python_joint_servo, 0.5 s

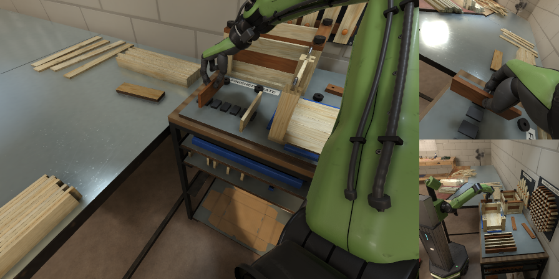R joints -33 135 82 42 123, 555 -367 929, -8 15 -99, 89 46 0, 5, tips 15 37 124, 24 57 125, 6 57 125, -10 42 56. Torso joints 505. Base. Head -35 47. Camera 115 -46 1260, 56 -39 -73, -58 -82 0
arm.servo_j([-0.583, 2.357, 1.435, 0.732, 2.143])
arm.gripper.move(0.005)
arm.move_thumb(0.015, 0.037, 0.124)
arm.move_index(0.024, 0.057, 0.125)
arm.move_middle(0.006, 0.057, 0.125)
arm.move_ring(-0.010, 0.042, 0.056)
torso.move(0.505)
base.move(0.000, 0.000, 0.000)
head.move(-0.614, 0.819)

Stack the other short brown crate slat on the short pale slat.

arm.servo_j([-0.554, 2.372, 1.294, 1.033, 1.997])
arm.gripper.move(0.000)
arm.move_thumb(0.016, 0.047, 0.120)
arm.move_index(0.023, 0.052, 0.123)
arm.move_middle(0.006, 0.052, 0.123)
